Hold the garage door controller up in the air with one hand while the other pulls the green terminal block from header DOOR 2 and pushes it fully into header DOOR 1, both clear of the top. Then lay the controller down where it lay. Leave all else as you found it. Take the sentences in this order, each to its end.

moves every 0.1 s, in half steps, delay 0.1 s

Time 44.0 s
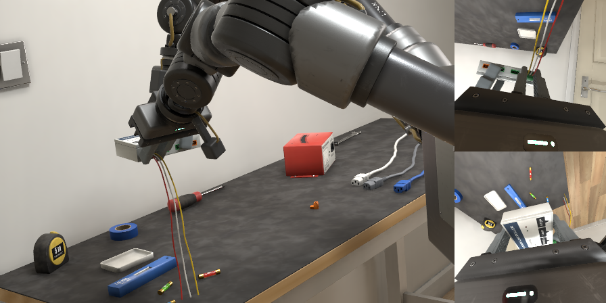C512 R466566562478596485556500417081e539495602 L459566543457564563417499444014e507513439

hold
L501498498
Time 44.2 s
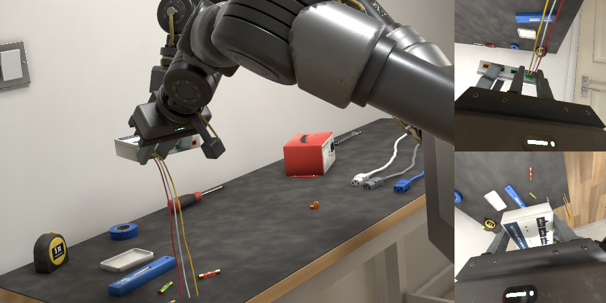C512 R466566562477596486555501417081e539495602 L459566543457564563417499444028e508513439

L507490490
L517476477500500500512
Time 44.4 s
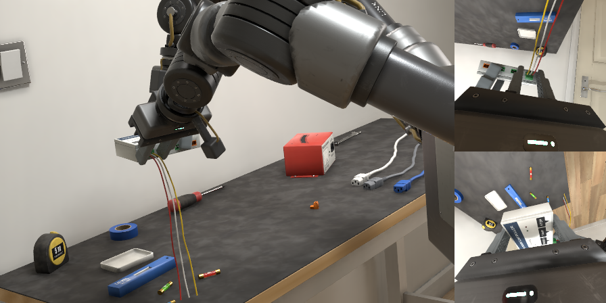C512 R466566562477596486555501417081e539495602 L459566543457564563417499444027e508512439

L527460455e512462452
R503498499 L535450435500500500518e518452433
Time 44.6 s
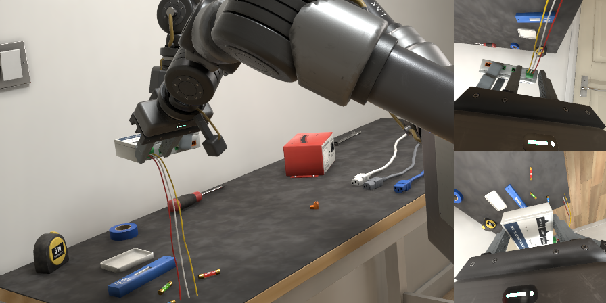C512 R466566562477596486555501417081e539495602 L460564541457564563417499444040e508511437

R511498513500498500500 L536452417e519454415
R522498535500496500500 L535460405500500500520e518464403
